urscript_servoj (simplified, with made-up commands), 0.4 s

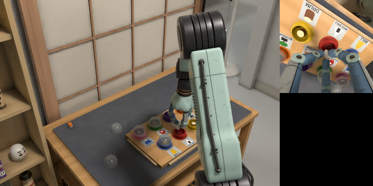R joints 127 34 113 15 40 -138, -304 -369 88, 1 -1 -100, 100 -2 1, 13, tips 0 -14 146, 13 6 146, -13 6 146. Torso joints 160. Base. Camera 386 196 861, -52 -62 -58, -76 64 0
servoj([2.2155, 0.5910, 1.9780, 0.2555, 0.7047, -2.4027])
rq_move(232)
set_thumb([0.000, -0.014, 0.146])
set_index([0.013, 0.006, 0.146])
set_middle([-0.013, 0.006, 0.146])
set_torso([0.160])
set_base([0.000, 0.000, 0.0000])

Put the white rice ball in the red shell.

servoj([2.2163, 0.5975, 1.9906, 0.2462, 0.6841, -2.4131])
rq_move(237)
set_index([0.011, 0.006, 0.145])
set_middle([-0.011, 0.006, 0.145])
